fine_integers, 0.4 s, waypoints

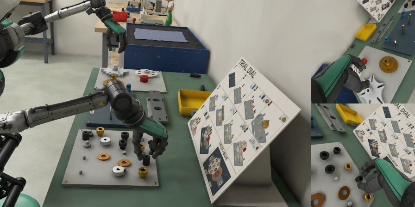R 655 -334 34, -1 1 -100, 89 45 0, 24, tips 15 28 125, 24 66 125, 6 67 125, -10 40 66, -22 39 60. L 543 385 138, 0 0 -100, -89 45 0, 35, tips 15 -21 124, 23 -72 125, 6 -72 125, -10 -40 66, -22 -39 60. Base. Camera 576 -1062 505, 11 91 -40, 99 -8 9
65466,-33438,3398,-16439,-26585,-95,2359,1487,2787,12469,2401,6628,12549,588,6664,12501,-1003,4046,6583,-2161,3914,5972,54311,38466,13796,16498,-26731,-21,3547,1513,-2150,12395,2338,-7191,12511,605,-7202,12489,-997,-4008,6566,-2150,-3872,5968,0,0,0

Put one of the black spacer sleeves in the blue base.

65464,-33395,2368,-16441,-26594,-105,0,1491,3411,12425,2402,5886,12550,587,5987,12505,-1010,4043,6567,-2138,3922,5973,54303,38456,13810,16500,-26732,-21,3573,1527,-2127,12397,2360,-7211,12483,603,-7209,12485,-1008,-4040,6637,-2125,-3862,5966,7,19,4
